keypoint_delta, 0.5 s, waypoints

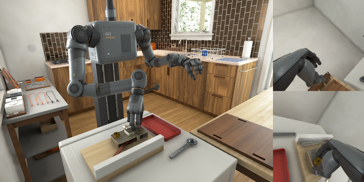R -7 404 672, 2 100 -1, -31 0 -95, 35, tips 17 21 123, 26 73 125, 6 72 124, -13 40 66. L 313 230 874, 15 65 -75, -14 76 63, 36, tips 17 -21 124, 26 -73 125, 6 -73 124, -13 -40 67. Camera 482, -1 33 94, 100 4 0

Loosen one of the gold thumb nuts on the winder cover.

R497501500495500487505499510t500509501i500495500m500494501r500501499 L498500499499503502501496497t500499500i500500500m500499500r500500500
